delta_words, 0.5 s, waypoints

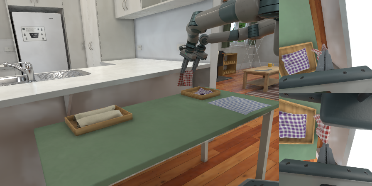R 438 235 1577, -20 93 31, -50 -37 78, 2. L 333 233 1512, -21 92 32, -50 -38 78, 2. Base. Camera 413, -1 25 97, 100 5 0

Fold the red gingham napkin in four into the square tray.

R left 7 down 1 away 10 tipaway 1 tipleft 1 L left 7 down 2 away 10 tipaway 1 tipleft 1 open 1 B500500500
